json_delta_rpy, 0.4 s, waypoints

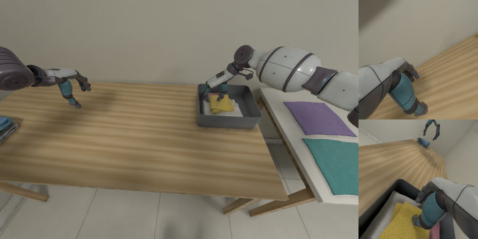R 807 -196 896, 0 -5 -100, 5 100 -5, 39, tips 21 28 153, 30 88 154, 6 88 154. L 685 430 1015, 14 0 -99, -99 -2 -14, 80, tips 21 -8 153, 30 -108 154, 6 -108 154. Base. Head 0 49. Camera 212 0 1394, 66 0 -75, 0 -100 0

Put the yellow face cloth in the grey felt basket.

{"right": {"position": {"x": 0.2, "y": -7.2, "z": 65.3}, "rotation": {"roll": 3.8, "pitch": -0.3, "yaw": 0.0}, "grip": 0.32, "thumb": {"thumb_x": -0.1, "thumb_y": 0.0, "thumb_z": 0.0}, "index": {"index_x": 0.0, "index_y": -0.2, "index_z": 0.0}, "middle": {"middle_x": -0.1, "middle_y": 0.8, "middle_z": -0.1}}, "left": {"position": {"x": 0.0, "y": -0.1, "z": 0.1}, "thumb": {"thumb_x": 0.1, "thumb_y": -0.7, "thumb_z": 0.0}}, "base": {"forward": 0.1, "left": 0.0, "turn_left": 0.0}}
